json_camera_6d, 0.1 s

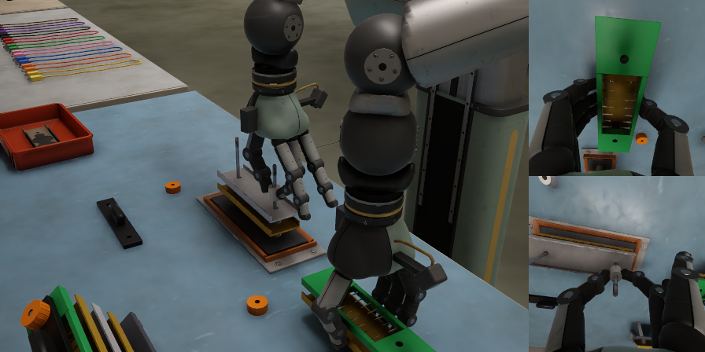R 16 15 846, 2 90 44, 70 30 -65, 12, tips 0 -17 144, 23 87 141, 0 12 146, -23 78 145. L 113 170 666, 1 90 44, -87 23 -44, 46, tips 0 34 145, 23 -30 146, 0 -30 146, -23 -30 147. Base. Camera 488, -1 -90 -45
{"right": {"position": [0.016, 0.015, 0.846], "rotation": [0.717, -0.317, 0.621, 0.697, 0.304, -0.649], "gripper": 0.012, "thumb": [0.000, -0.017, 0.144], "index": [0.023, 0.087, 0.141], "middle": [0.000, 0.012, 0.146], "ring": [-0.023, 0.078, 0.145]}, "left": {"position": [0.113, 0.170, 0.666], "rotation": [0.494, 0.379, -0.782, -0.869, 0.226, -0.439], "gripper": 0.046, "thumb": [0.000, 0.034, 0.145], "index": [0.023, -0.030, 0.146], "middle": [0.000, -0.030, 0.146], "ring": [-0.023, -0.030, 0.147]}, "base": [0.000, 0.000, 0.000]}

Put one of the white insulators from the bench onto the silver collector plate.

{"right": {"position": [0.016, 0.028, 0.853], "rotation": [0.717, -0.315, 0.622, 0.697, 0.304, -0.649], "gripper": 0.000, "thumb": [0.000, -0.009, 0.141], "index": [0.023, 0.089, 0.141], "middle": [0.000, 0.000, 0.141], "ring": [-0.023, 0.078, 0.145]}, "left": {"position": [0.113, 0.170, 0.665], "rotation": [0.494, 0.378, -0.783, -0.869, 0.226, -0.439], "gripper": 0.031, "thumb": [0.000, 0.010, 0.138], "index": [0.023, -0.016, 0.143], "middle": [0.000, -0.016, 0.143], "ring": [-0.023, -0.017, 0.144]}, "base": [0.000, 0.000, 0.000]}
